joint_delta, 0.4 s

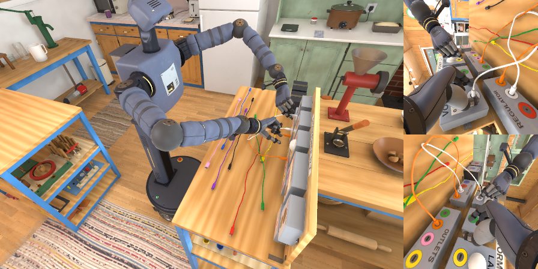R joints 98 36 -117 98 25 -16 9, 659 -61 1034, 82 0 -58, 0 100 0, 15, tips 15 25 124, 15 68 125, 6 43 74, -10 40 66, -21 39 59. L joints 107 35 -131 81 1 18 36, 690 123 1036, 74 -15 -66, 20 98 0, 15, tips 16 -26 125, 15 -69 125, 7 -44 71, -10 -41 63, -22 -40 58. Torso joints 745. Base. Camera 633 -747 1691, -32 64 -70, 92 39 -7

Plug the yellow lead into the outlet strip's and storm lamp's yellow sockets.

R446525577611450309570499t500500500i500500500m500500499r500500500l501499500 L579595438689503359530501t499501500i500500500m500500503r500500502l500500502 B500500500
